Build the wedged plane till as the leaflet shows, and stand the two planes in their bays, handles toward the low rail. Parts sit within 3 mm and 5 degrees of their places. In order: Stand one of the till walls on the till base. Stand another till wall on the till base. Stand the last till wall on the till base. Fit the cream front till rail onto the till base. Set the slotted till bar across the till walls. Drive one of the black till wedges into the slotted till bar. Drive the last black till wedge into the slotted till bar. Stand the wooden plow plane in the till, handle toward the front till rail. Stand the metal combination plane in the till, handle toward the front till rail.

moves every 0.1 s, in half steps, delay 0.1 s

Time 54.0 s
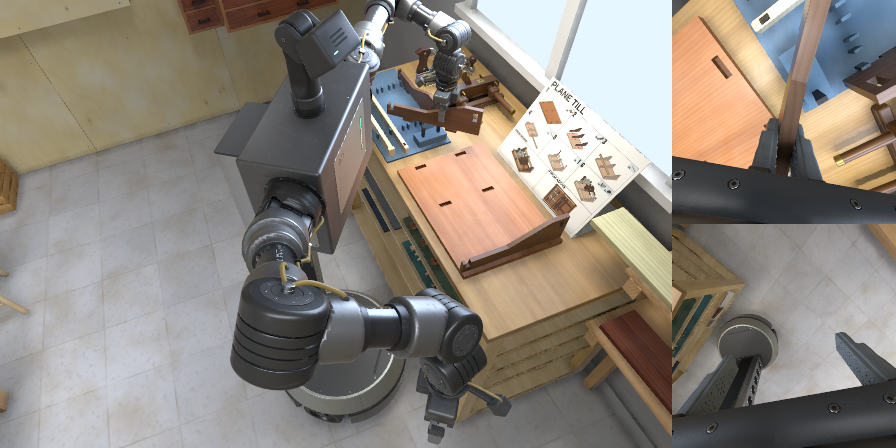C552 R524721314500600500469500405110e470619307 L567767560500600500541500591014e525674596

L547500387500456500500e607526446
L547500387500456500500e608520434
L547500387500454500500e607506423
L543504388500454500500e604488413
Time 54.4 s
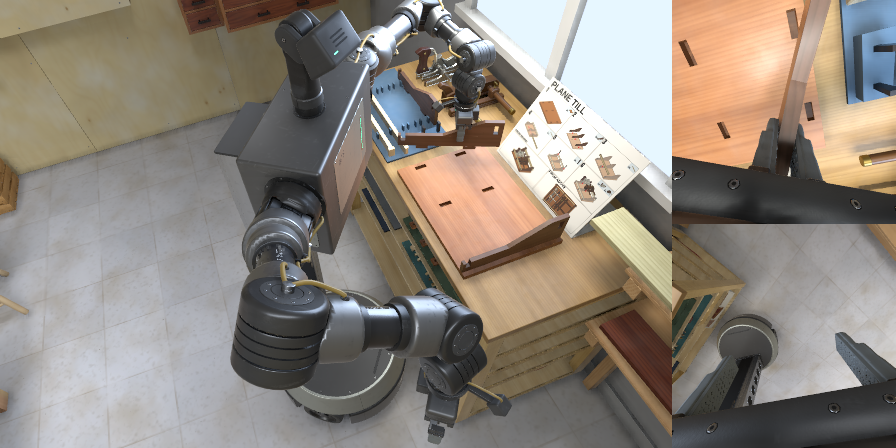C552 R524721314500600500469500405110e470619307 L579767532500600500504500600014e555681580

L542508392500456500500e597470408
L536524409500460500500e578480414
L530542429500466500500
L519558454498480500500
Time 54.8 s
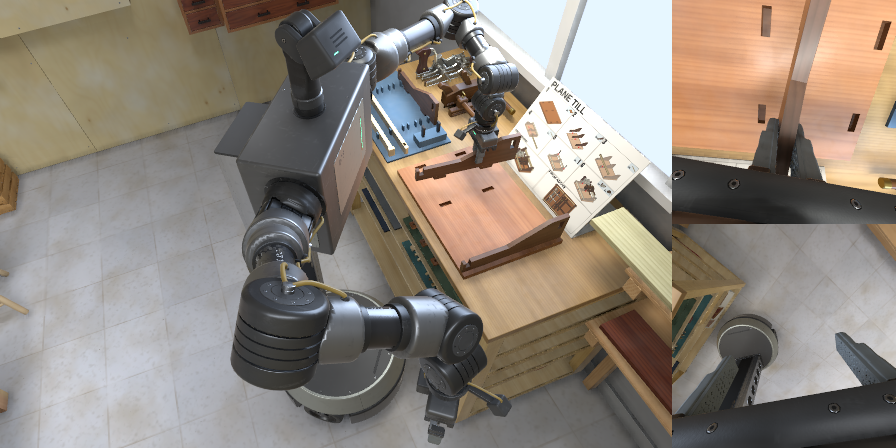C552 R524721314500600500469500405110e470619307 L587770512500600500476499597014e570677565

L509564475
L503552490
L500536498
L498518500
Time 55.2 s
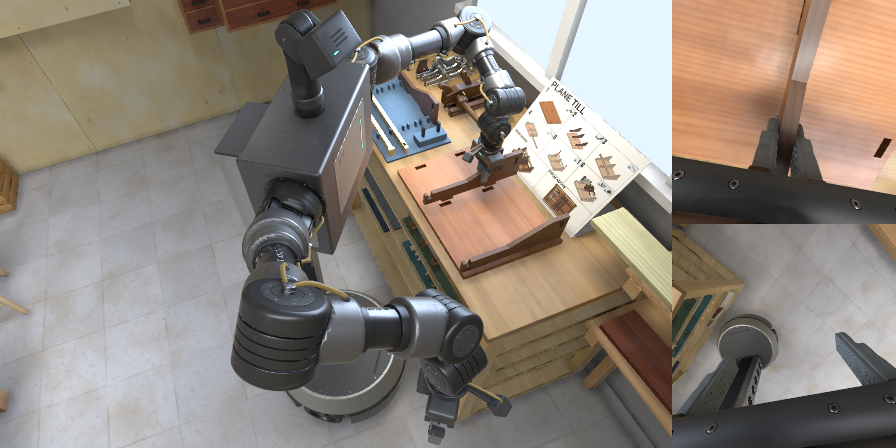C552 R524721314500600500469500405110e470619307 L590783505500600500467500594014e575684556

hold
hold
hold
L500500500
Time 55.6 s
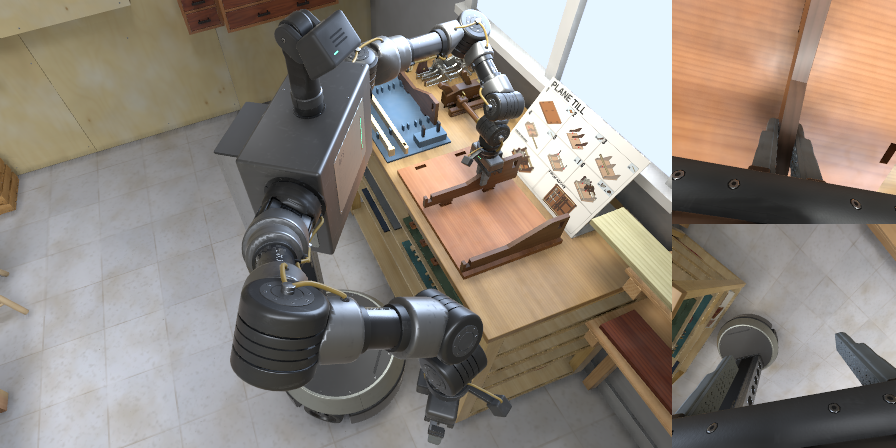C552 R524721314500600500469500405110e470619307 L590785505500600500467500595014e575686556

L500504500502500500500
L500508500
L500510502
L500510502
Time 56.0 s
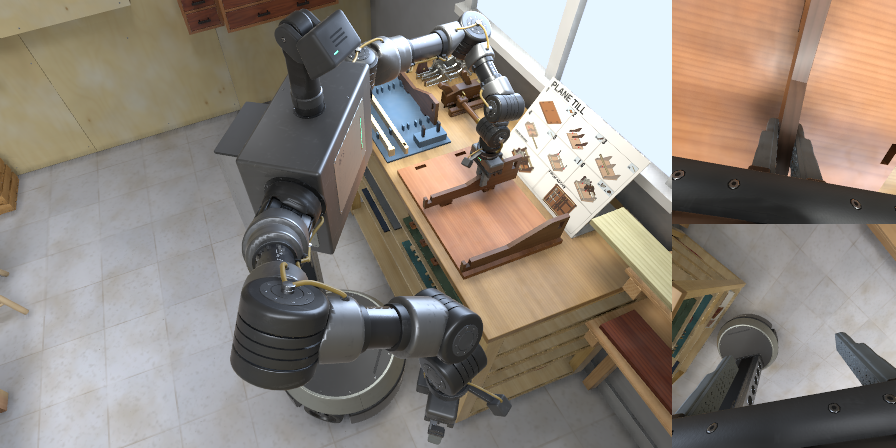C552 R524721314500600500469500405110e470619307 L590787505500600501468499595014e575687555

L500508500500498498500
L500508500
L498510500
L498512500
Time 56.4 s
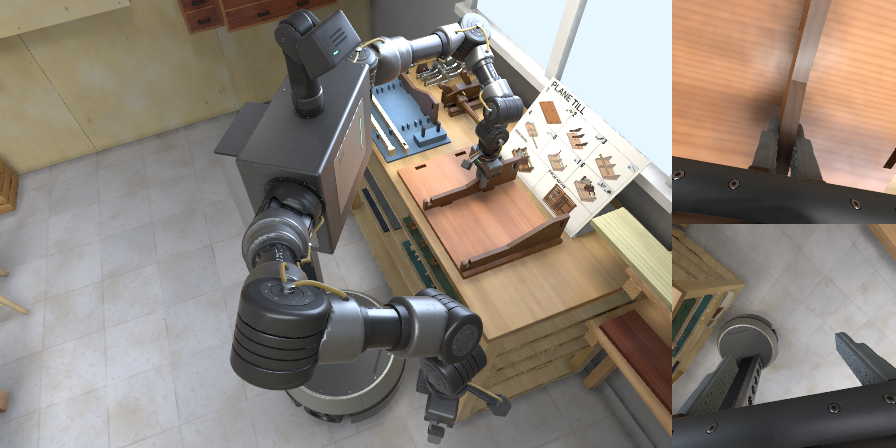C552 R524721314500600500469500405110e470619307 L590789505500600501467500594014e575688555

L500510500
L500508500
L500504500
hold
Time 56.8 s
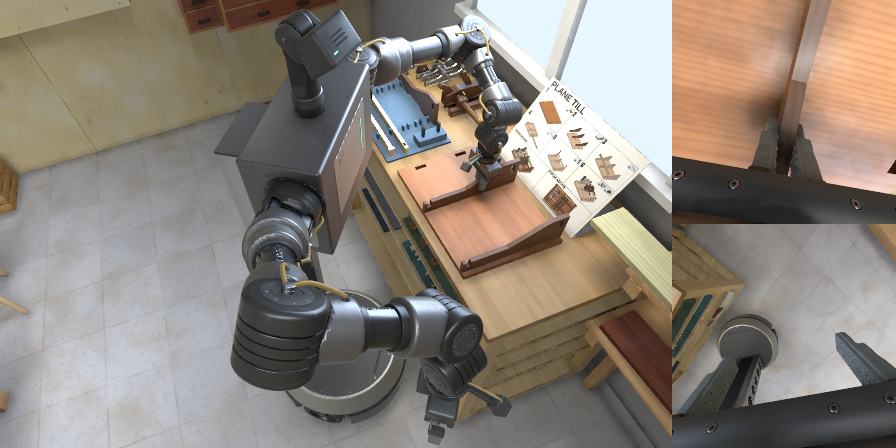C552 R524721314500600500469500405110e470619307 L590791505500600501467500594014e575689555

hold
L500502500500500500520
hold
hold
hold
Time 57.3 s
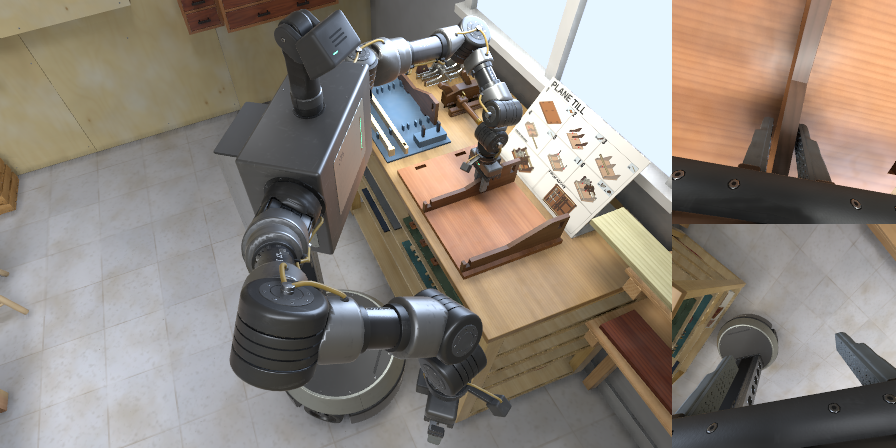C552 R524721314500600500469500405110e470619307 L590791505500600500467500594032e575690555

hold
hold
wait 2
L500476500
L500452500e501466508
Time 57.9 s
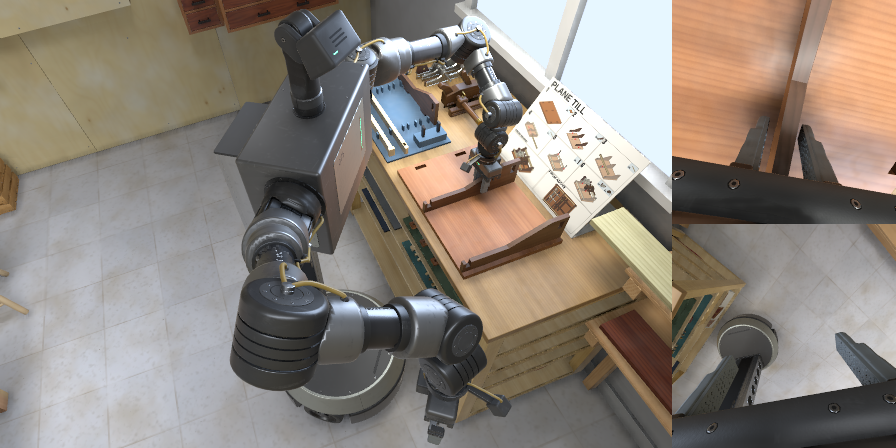C552 R524721314500600500469500405110e470619307 L589791505500600501467499594034e575690555

L500428502
L497416508
L491418523500506500500
L487430541500512500500
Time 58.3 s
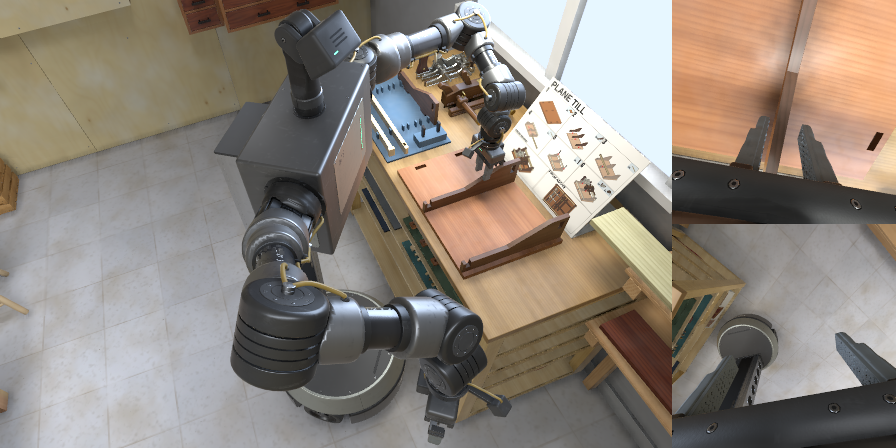C552 R524721314500600500469500405110e470619307 L589775506501600500467500595034e575681558

L480454568500526502500
L474476590500538502500
L470492605500544500500
L467500615500546500500
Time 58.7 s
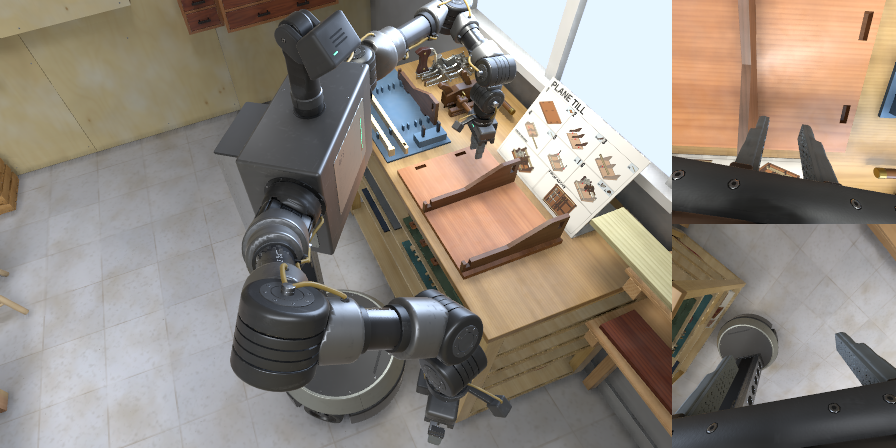C552 R524721314500600500469500405110e470619307 L585766522500600500489500599034e564675571

L465502617500546500500
L465502617500546500500
L467504617502546500500
L467504619502546500500
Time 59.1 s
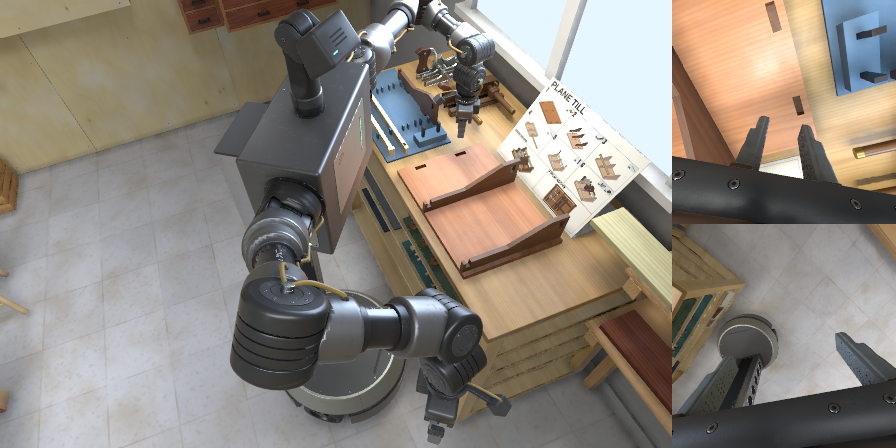C552 R524721314500600500469500405110e470619307 L577767548500600499523500597034e543676588

L467504619500546500500
L465504617500546500500e406506532
L465504619500548500500e411508524
L465502619500548500500e426502518
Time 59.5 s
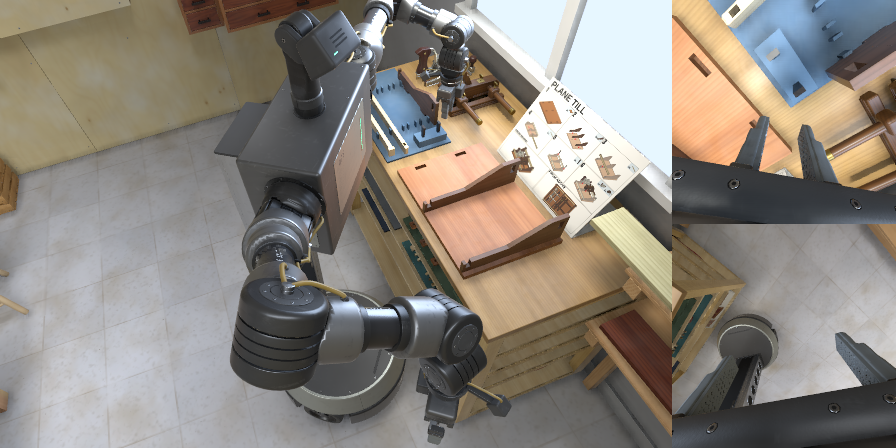C552 R524721314500600500469500405110e470619307 L570768574500600499555501584034e522677598

L465502617502546500500e442492514
L467504619502546500500
L467504615502546500500
L470502607500544498500e475478503
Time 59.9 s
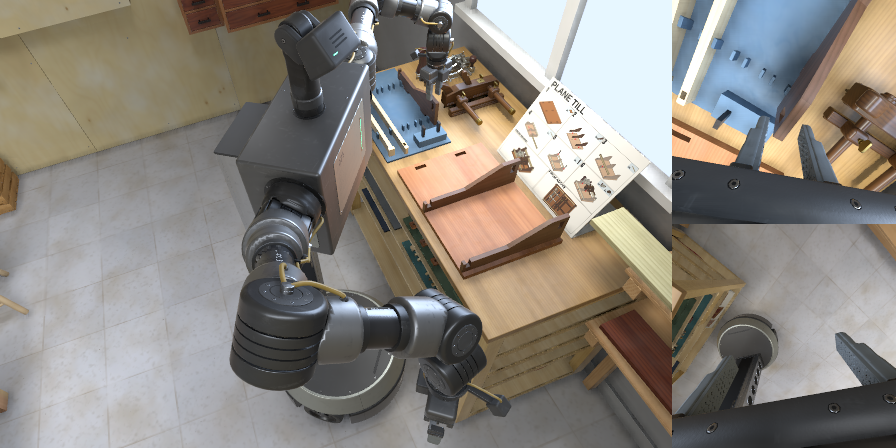C552 R524721314500600500469500405110e470619307 L562768599500600499580501560034e508676600

L473502594500538500500
L477502576502530500500
L486502553502522500500
L490500535502514500500
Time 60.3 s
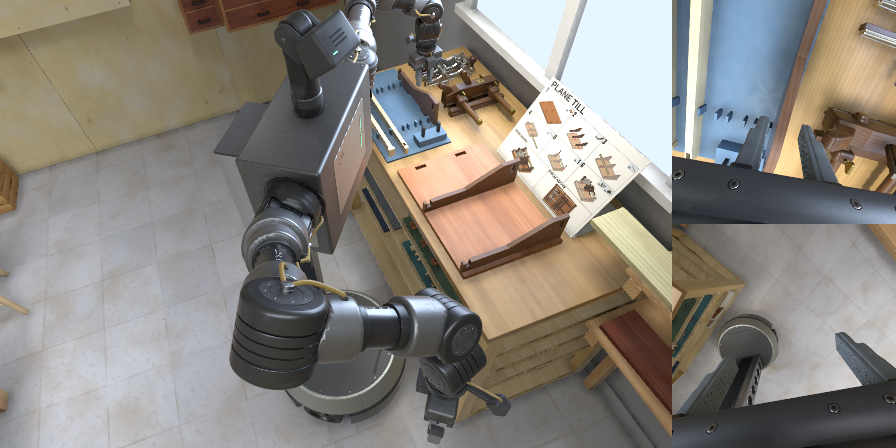C552 R524721314500600500469500405110e470619307 L556769618500600499593501538034e505672601

L496500518
L497500506500502500500
hold
hold
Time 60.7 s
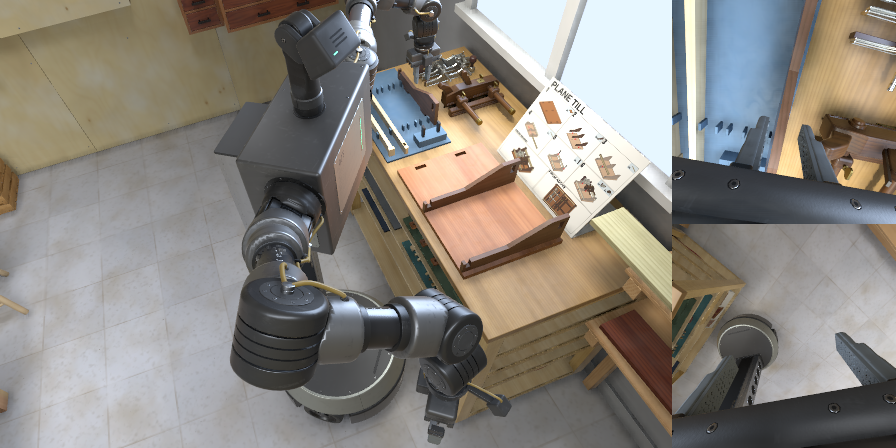C552 R524721314500600500469500405110e470619307 L555769622500600499594501533034e505672601

L502520500502500500500
L502542500
L502558498
L500566500
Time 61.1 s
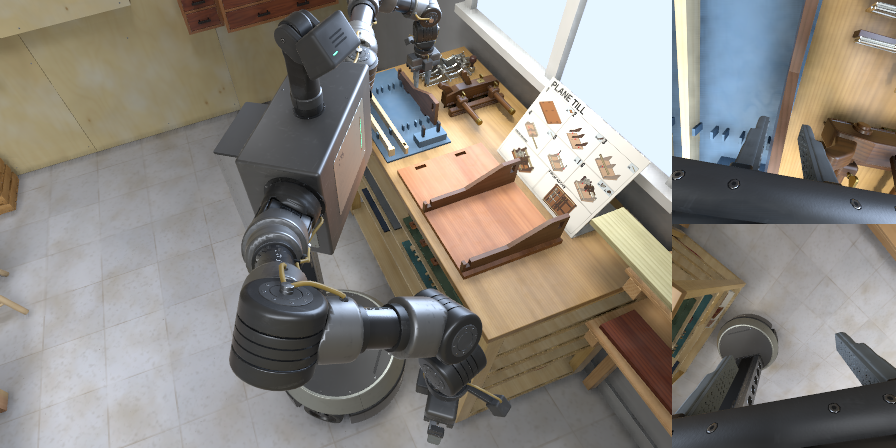C552 R524721314500600500469500405110e470619307 L555775622499600500594500533034e507673601

L500562500
L500550500
L500536500
L500524500e519500494
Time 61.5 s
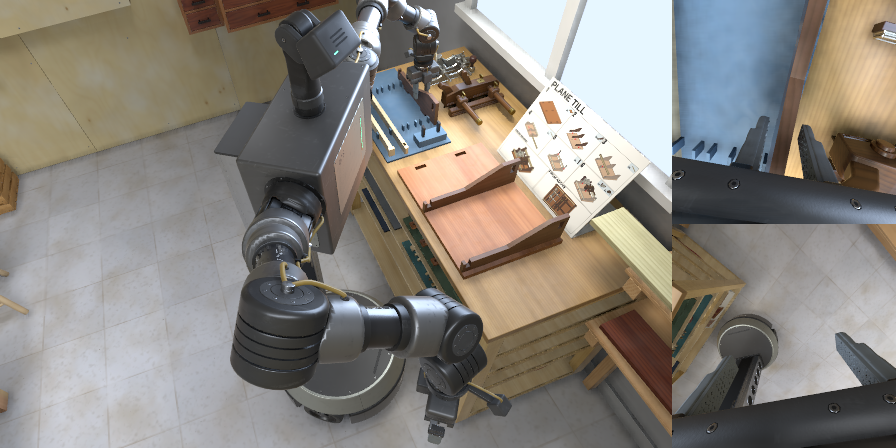C552 R524721314500600500469500405110e470619307 L556788622499600500594501533034e514676599

L498512498e512496497
L498504498
hold
L500500500500502498466
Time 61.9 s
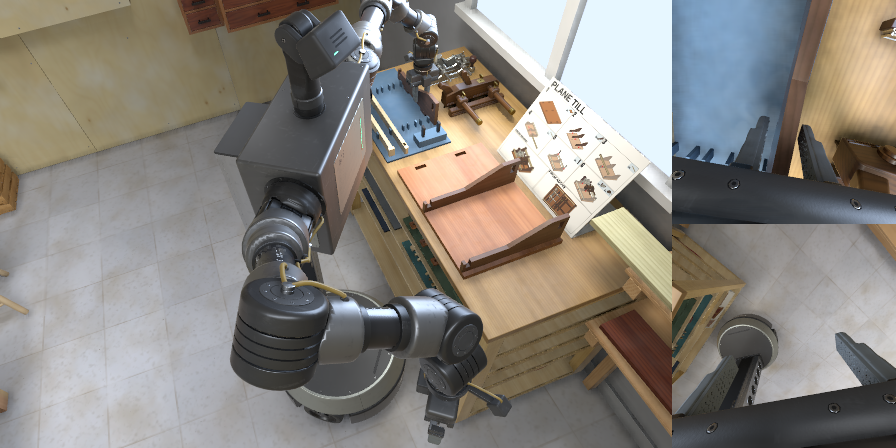C552 R524721314500600500469500405110e470619307 L555790621499600500594500533034e517676599

hold
hold
hold
hold
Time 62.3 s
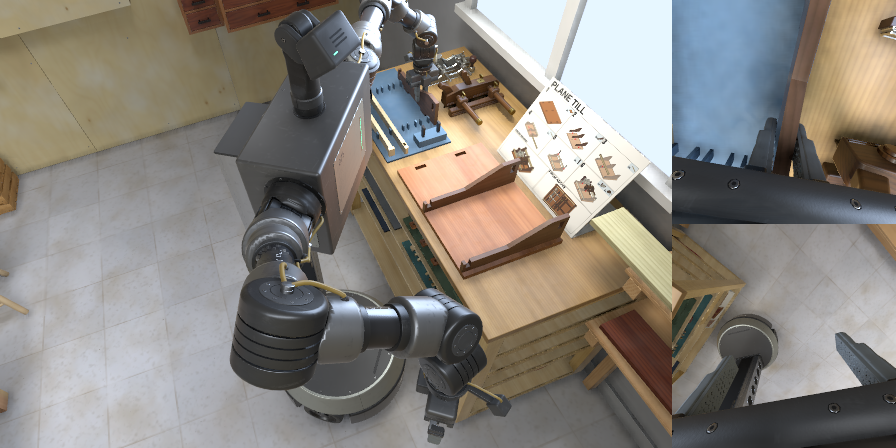C552 R524721314500600500469500405110e470619307 L555790621500600500595500532014e517676599

hold
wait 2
L500476500
L500452500
L500430498
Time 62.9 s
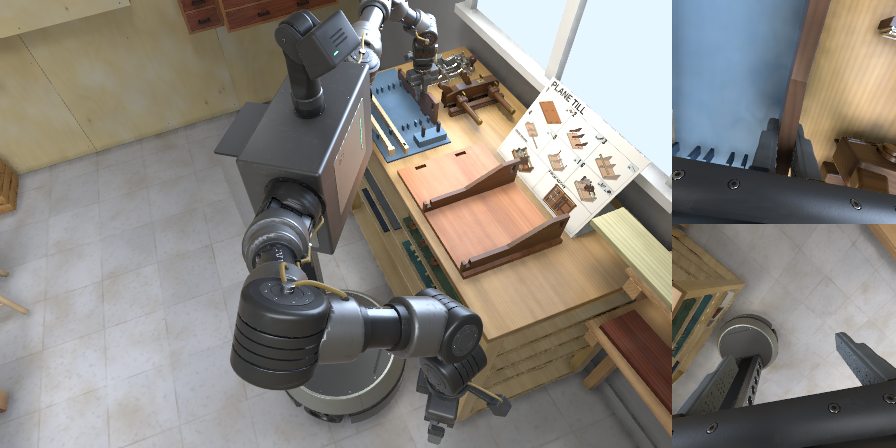C552 R524721314500600500469500405110e470619307 L556788621500600500595500532014e516675599

L501418490500498500500
L505422476500492500500
L510438463500484502500e475492503
L516458445500468502500
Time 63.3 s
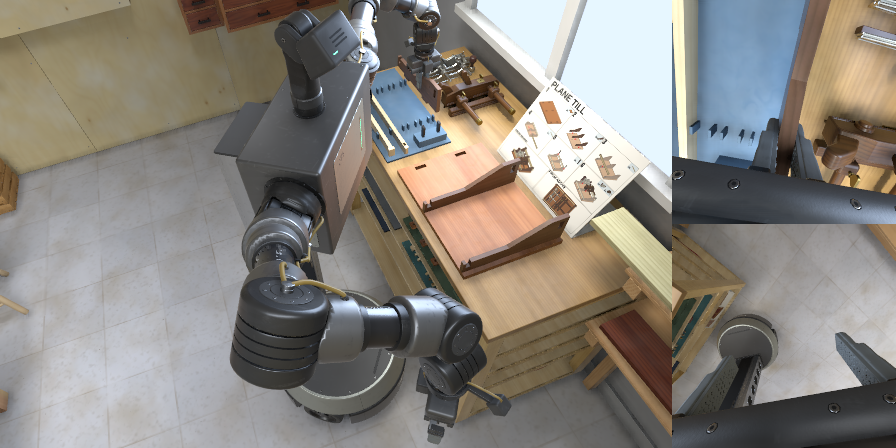C552 R524721314500600500469500405110e470619307 L556772619501600501594499535014e507669600

L520474432500450500500
L521488418498442500500
L525496406498440500500
L527500398500438500500
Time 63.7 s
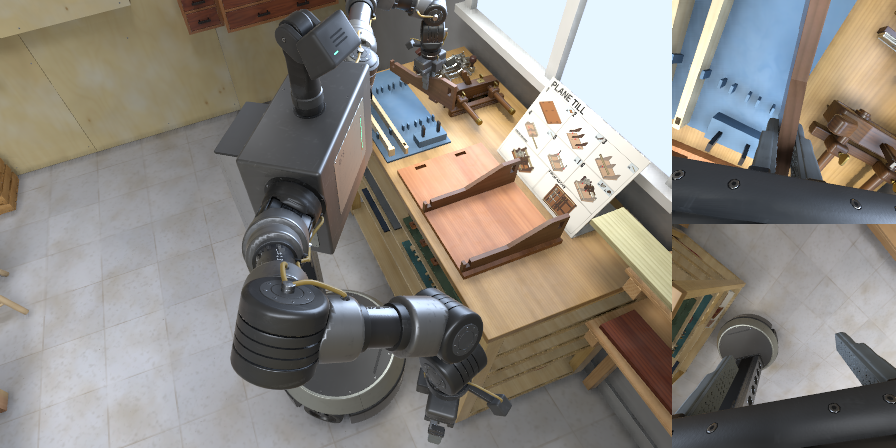C552 R524721314500600500469500405110e470619307 L560766605500600501577500564014e505670601

L525502398500440500500
L525502400500440500500
L525500400498438500500
L525500402498438500500
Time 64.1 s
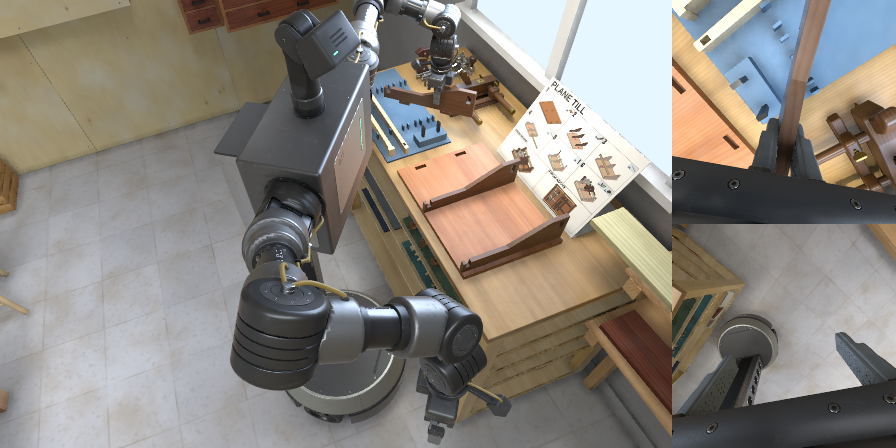C552 R524721314500600500469500405110e470619307 L566767583500600501541499591014e514672599

L525502402500438500500
L525508406500438500500
L521516416500442500500
L518530430498450500500
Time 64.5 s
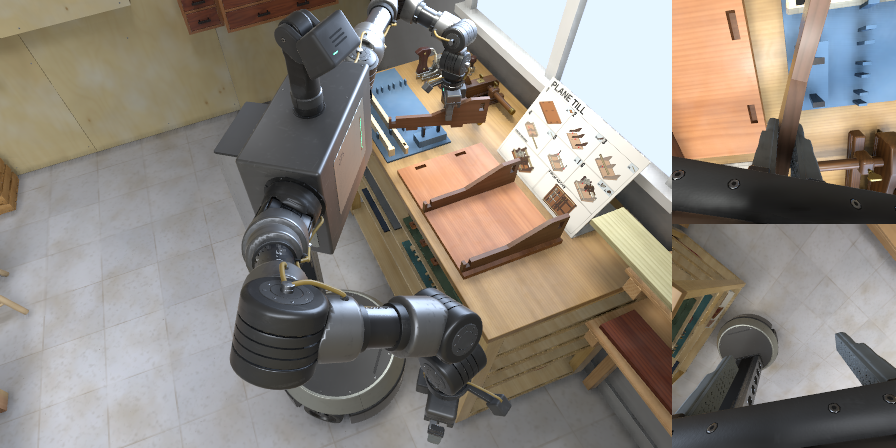C552 R524721314500600500469500405110e470619307 L571768563500600501495499600014e527675596

L512542447500462500500
L508556463500480500500
L505560476500494500500
L503552488e528510485
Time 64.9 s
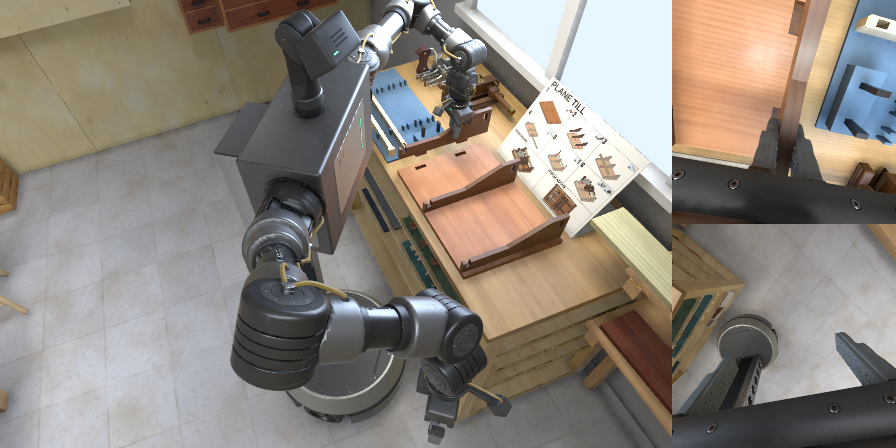C552 R524721314500600500469500405110e470619307 L574777550499600500468500595014e539680590

L500536496e515508490
L500514500e504504496
hold
L500498500
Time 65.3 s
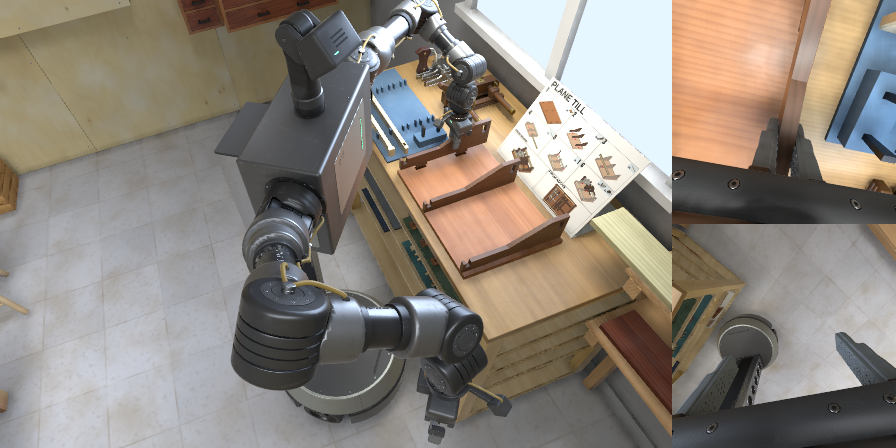C552 R524721314500600500469500405110e470619307 L575785549499600500467499594014e543682588

hold
hold
L500502498
L498508500
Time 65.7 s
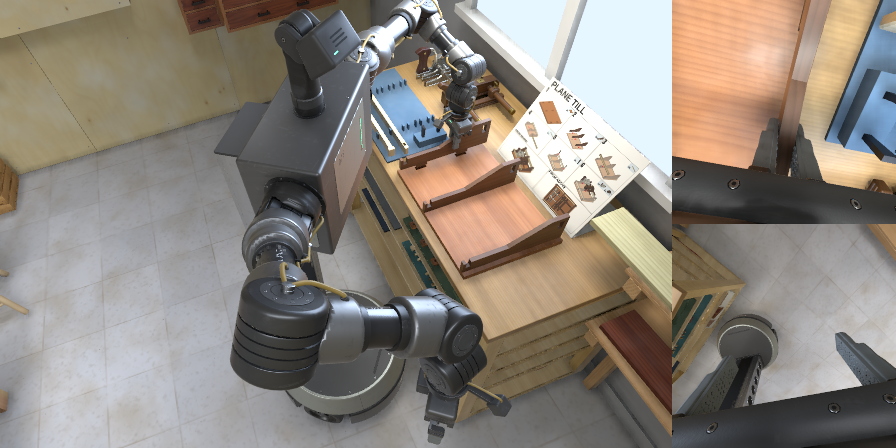C552 R524721314500600500469500405110e470619307 L575785549500600500467500594014e543682588

L498510500498500500500
L498510500
L500508500
L500508500
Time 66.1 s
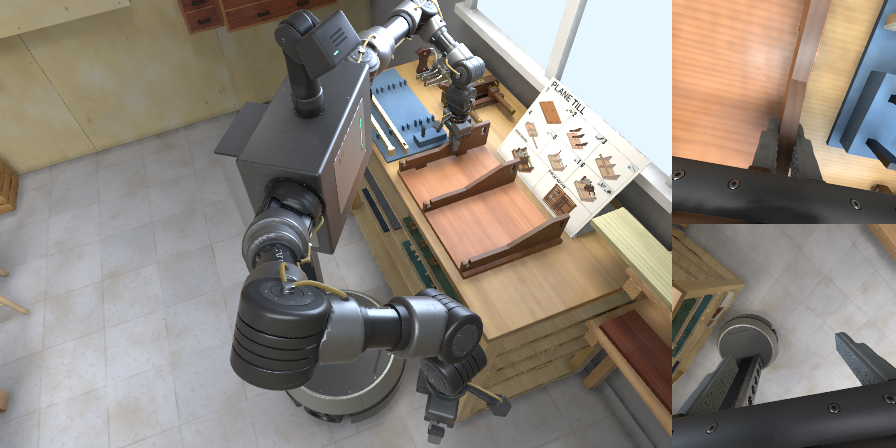C552 R524721314500600500469500405110e470619307 L575788549500600499467501594014e543683588

L500510500
L500512500500500500500
L500510500500498500500
L498508500
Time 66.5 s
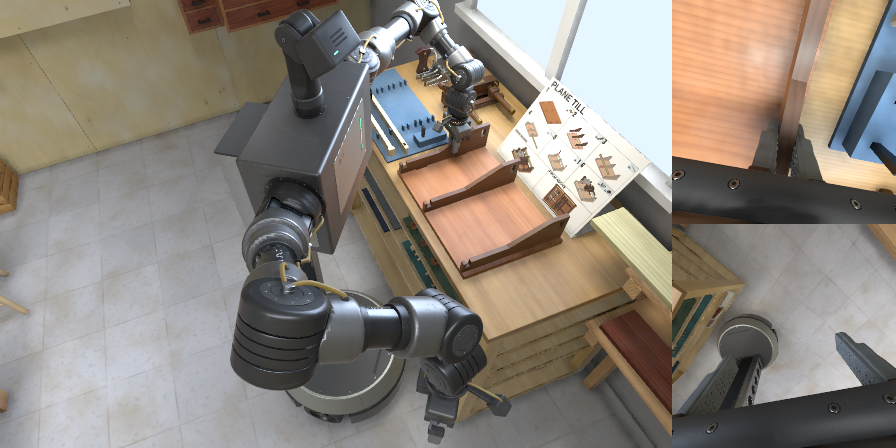C552 R524721314500600500469500405110e470619307 L575790549500600500467500594014e544684587

L500504500
L500500500500498500500
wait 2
L496500500500496500500
L490500497500494500500
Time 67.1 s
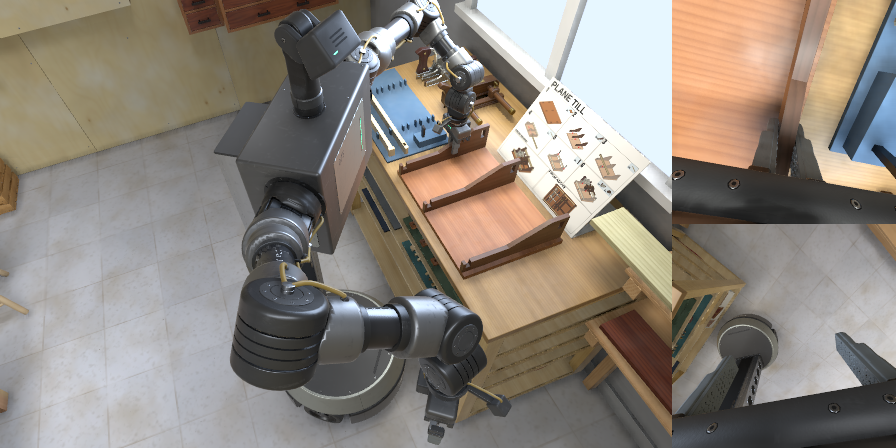C552 R524721314500600500469500405110e470619307 L575791549500600500467500594014e544684587

L486500496
L481500494498492500500
L475498493498492500500
L471500491500490502500
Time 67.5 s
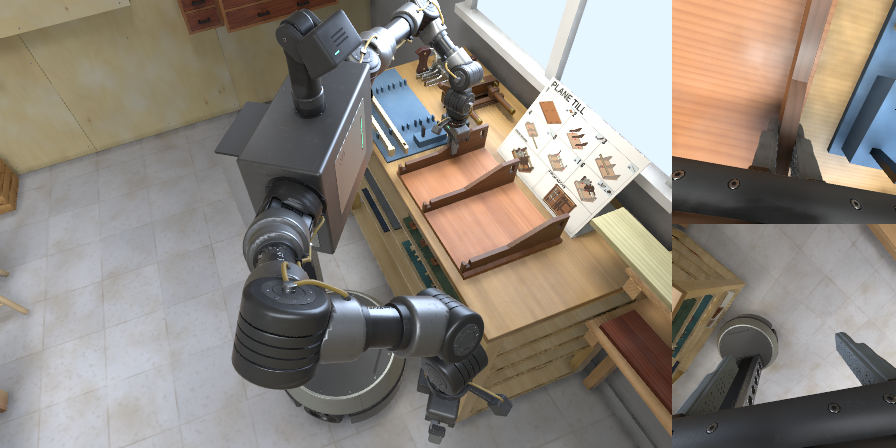C552 R524721314500600500469500405110e470619307 L573791548500600500465500594014e544684587

L469500490500490502500
L471500491498490502500
L473500493498490502500
L475500493500492502500
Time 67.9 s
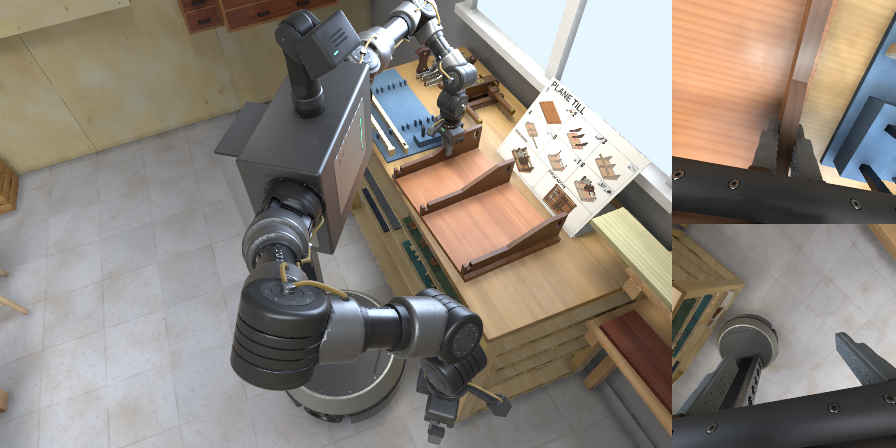C552 R524721314500600500469500405110e470619307 L568791547501600500461500592014e542684588

L477500493500492502500
L476500495500492502500
L478500496500492502500
L482500496
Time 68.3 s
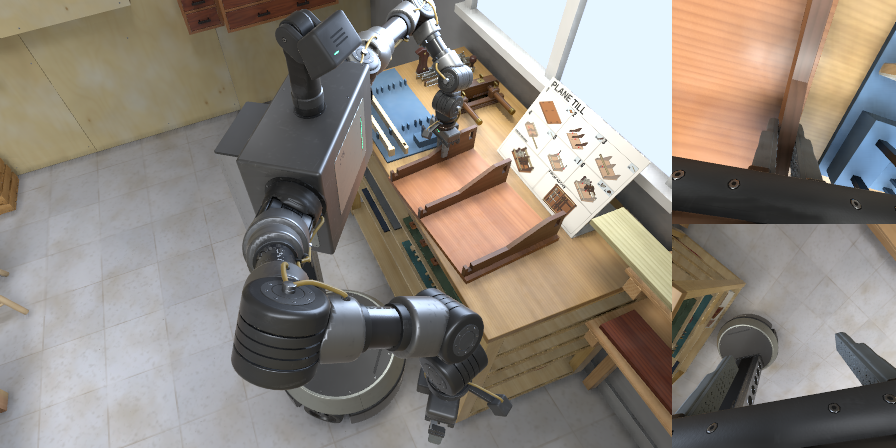C552 R524721314500600500469500405110e470619307 L565791545501600500458501591014e541684589

hold
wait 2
L498498500500498500500
hold
hold
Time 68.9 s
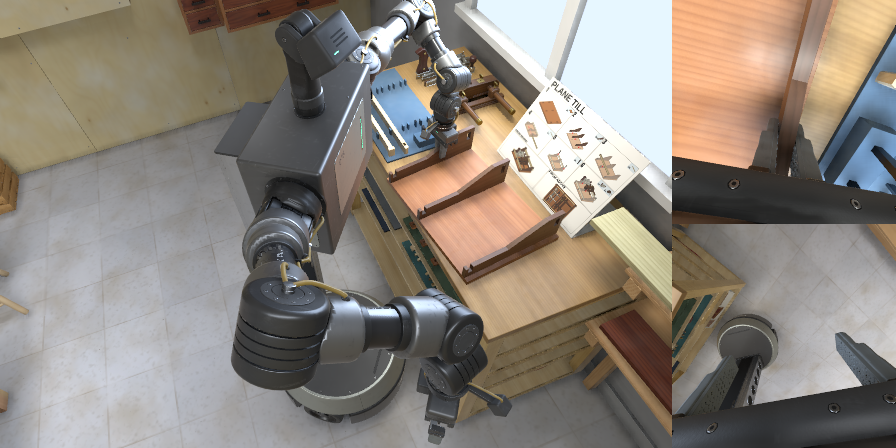C552 R524721314500600500469500405110e470619307 L563791545501600500457501590014e541684589

hold
L500498500
hold
hold
hold
L500500500500500500520
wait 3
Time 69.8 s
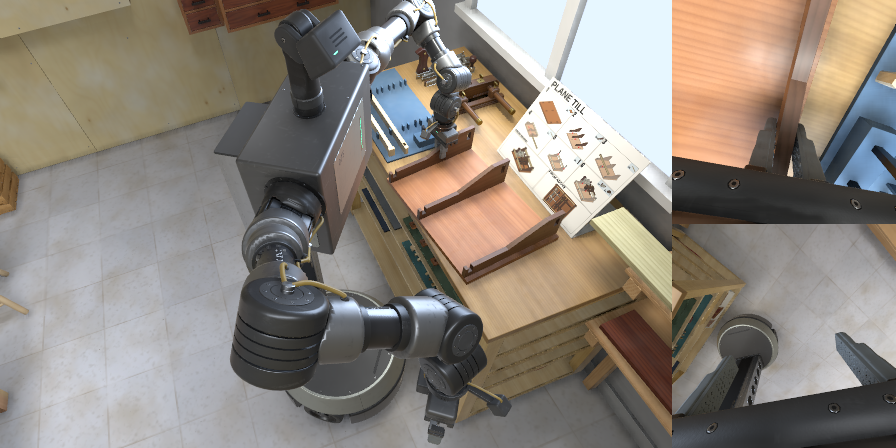C552 R524721314500600500469500405110e470619307 L563791545500600500457501590025e541684589

hold
hold
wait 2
L496478502500498502500
L492454501
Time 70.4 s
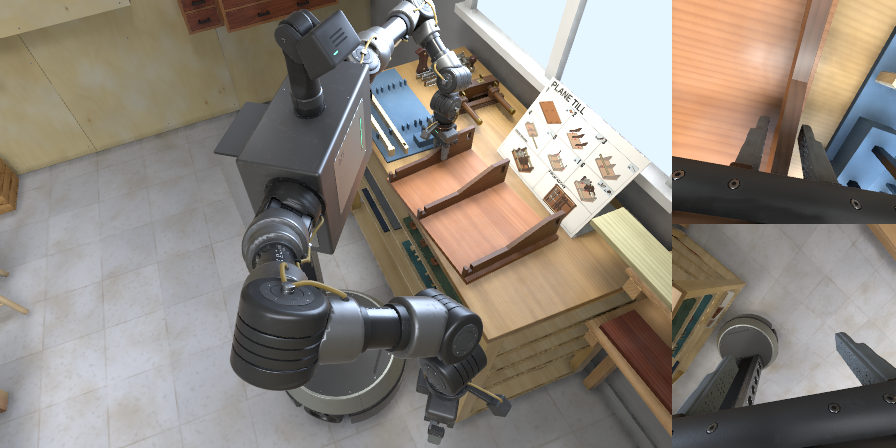C552 R524721314500600500469500405110e470619307 L563791545500600500457500590034e541684589

L494434501500498500500
L493422505500498500503
L484430516500492500500
L475448529500484500500
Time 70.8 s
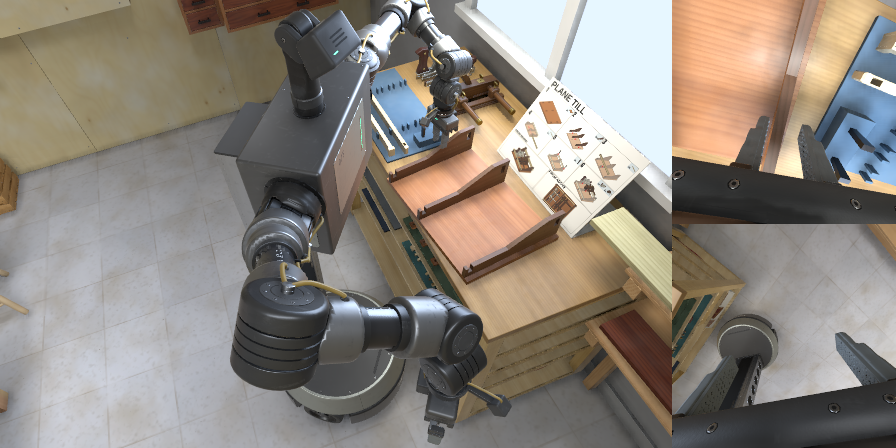C552 R524721314500600500469500405110e470619307 L562776546500600499455501589034e535679592

L458470548500472502500
L445490564500458502500
L431504579500450500500e396474529
L424510588500446500500e387472522
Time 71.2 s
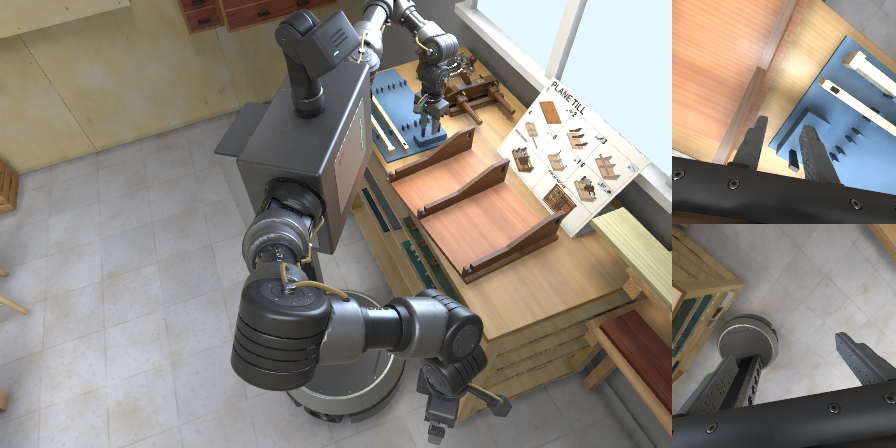C552 R524721314500600500469500405110e470619307 L552771557500600499434500575037e520674598

L422512590500444500500e386470513
L422512590500444500500e389468506
L422512590500444500500e394476498
L422512588500446500500e400480493
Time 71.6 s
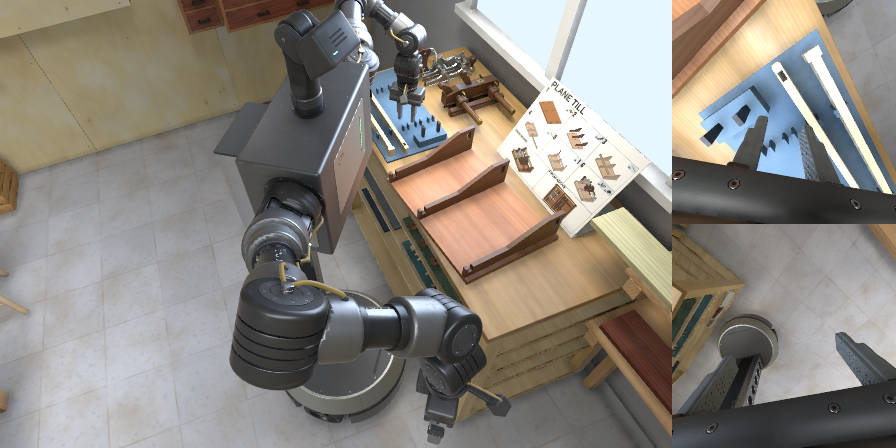C552 R524721314500600500469500405110e470619307 L535774577500600499409500542037e495667601

L419512592500444500500e409484488
L421512592500446500500e421492485
L426512588500448500500e431498484
L429512581500450500500e443502486
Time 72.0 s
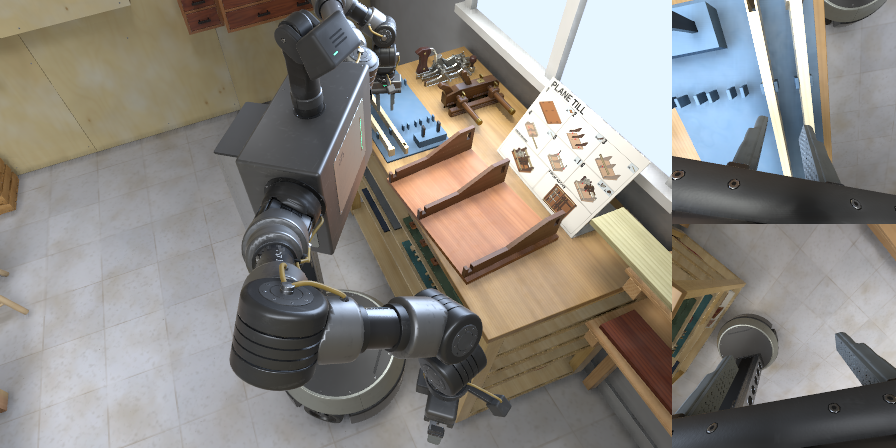C552 R524721314500600500469500405110e470619307 L517777596500600499400500502037e475664599

L438510570502456502500e457504489
L449508557502464502500
L465506542500474500500
L477504528500484500500
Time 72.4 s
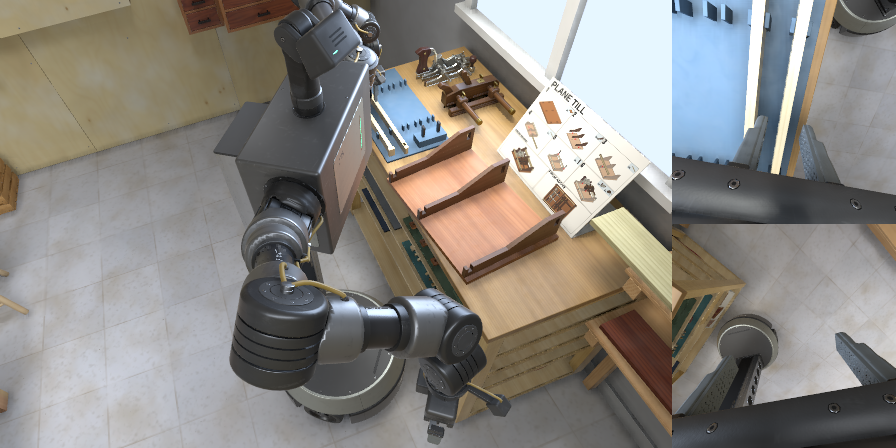C552 R524721314500600500469500405110e470619307 L505779610500600499404499471037e465664596

L489502513500492500500
L498500504
hold
hold
L502518500502502500500
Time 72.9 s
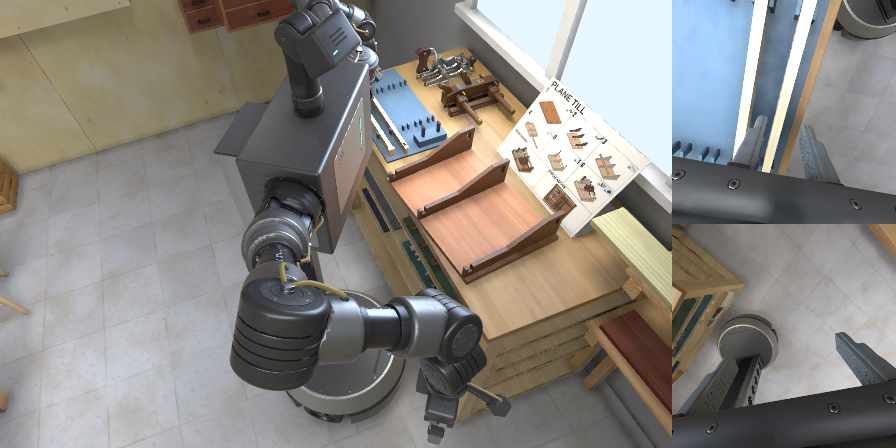C552 R524721314500600500469500405110e470619307 L503779613500600499406500466037e464665596

L504540500
L504556500502502500500
L504562500
L504560500
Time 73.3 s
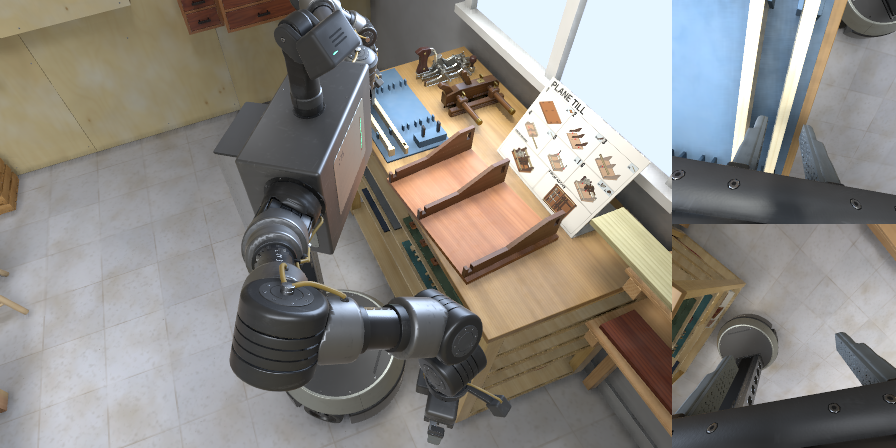C552 R524721314500600500469500405110e470619307 L503787613500600500406500467037e466670597

L500548500502500500500e512542503
L500534498e506530501
L498522498e504520500
L498510500e502510500
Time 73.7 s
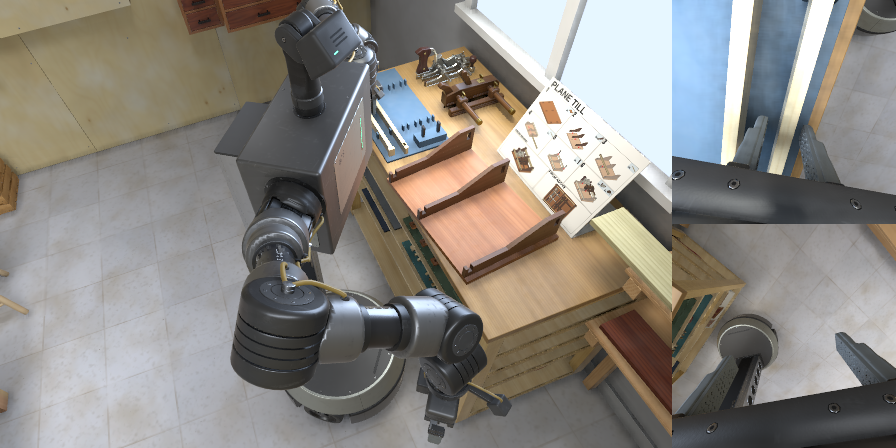C552 R524721314500600500469500405110e470619307 L504798613500600501406500467037e469679598

Le500504500
L500500500
L500500500500500500463
hold
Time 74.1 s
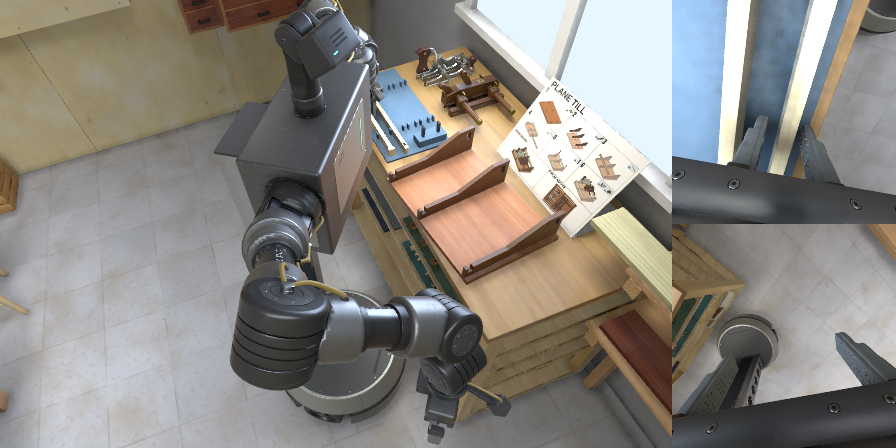C552 R524721314500600500469500405110e470619307 L504799613500600501406500467037e469680598

hold
hold
L500500500
hold
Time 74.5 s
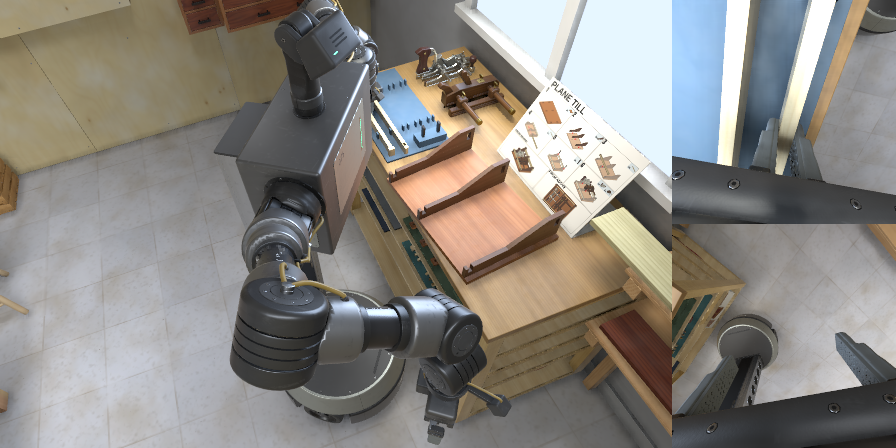C552 R524721314500600500469500405110e470619307 L504799613500600501406500467014e469680598

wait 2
L500476500
L500450500
L502426496
L505416491
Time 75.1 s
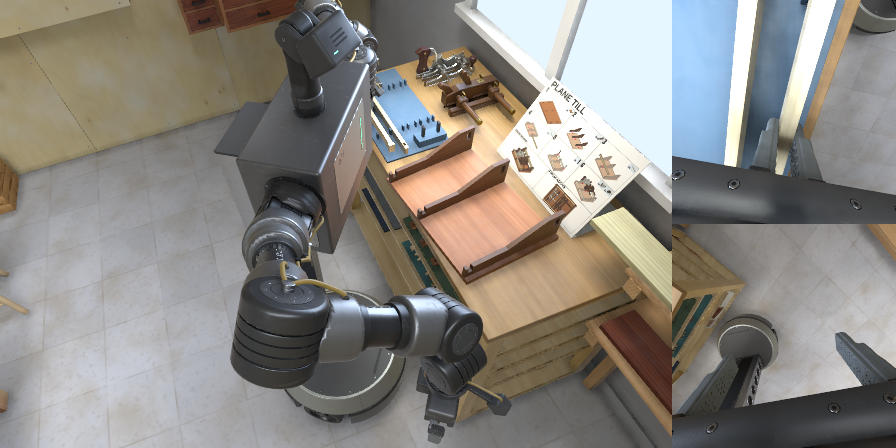C552 R524721314500600500469500405110e470619307 L504792613500600501406500467014e468676597

L513420475e487446492
L525436457498500502500e496464496
L540460434498500504500
L552482415498498504500
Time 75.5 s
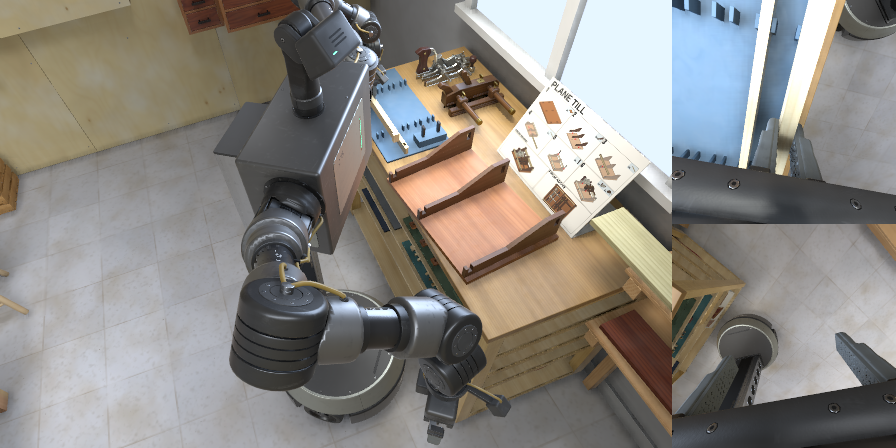C552 R524721314500600500469500405110e470619307 L508776606499600501406499467014e465664596

L561494400498498504500
L564498394498498504500
L565500391498498504500e589524518
L565500391496498504500e601534513
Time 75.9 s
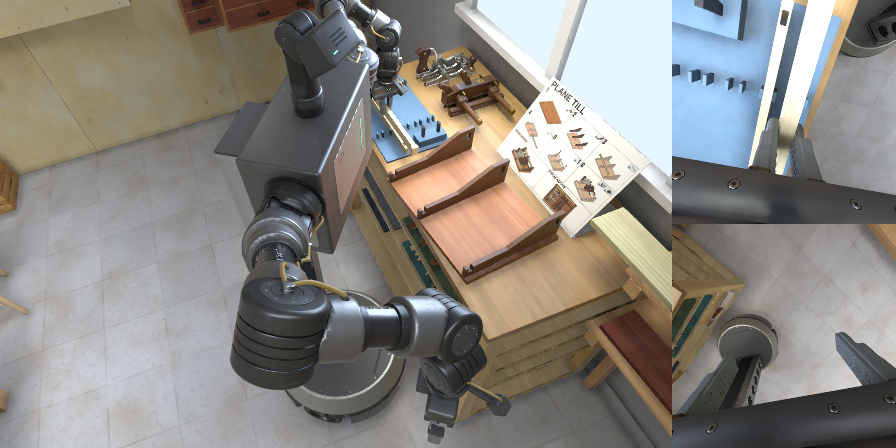C552 R524721314500600500469500405110e470619307 L521775584496600500406496465014e477665599

L564498392496498504500
L564498394498498504500
L565500391498498504500
L565500391497498506500
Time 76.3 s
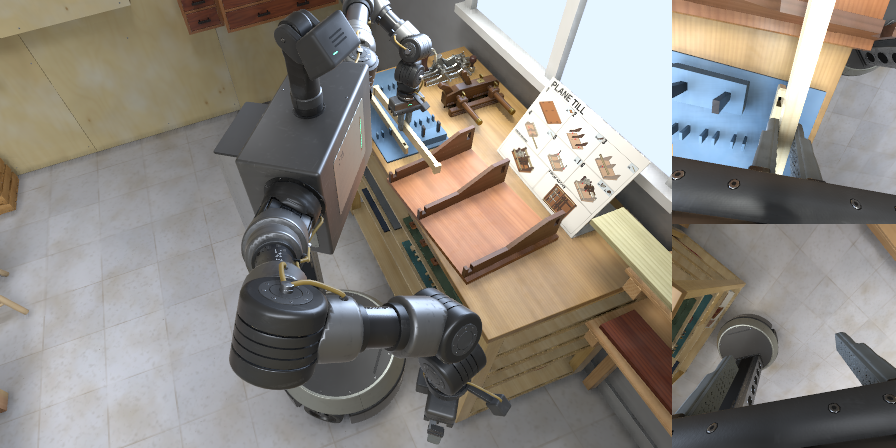C552 R524720314500600500469500405110e470619307 L535775561494600498407493463014e502671601

L561498386
L551500385498498504500
L538500379496498504500
L526500376496498504500e632528418
